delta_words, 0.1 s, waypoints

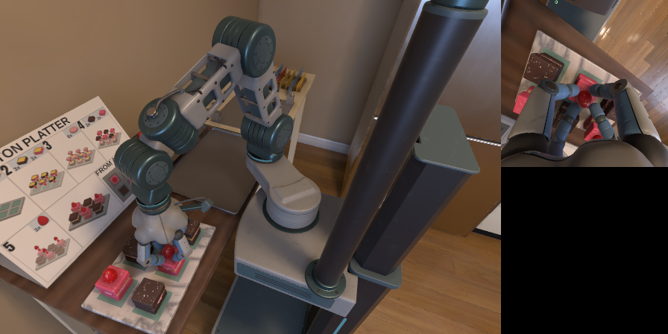R -162 558 341, 0 100 0, -52 0 -85, 33, tips 0 -26 157, 25 0 157, 0 26 157, -27 0 157. Base. Camera 645, 3 66 75, 100 -5 0

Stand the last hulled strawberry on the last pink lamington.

R right 0 cw 1 open 10t500495500i505500500m500504500r496500500 B500500500
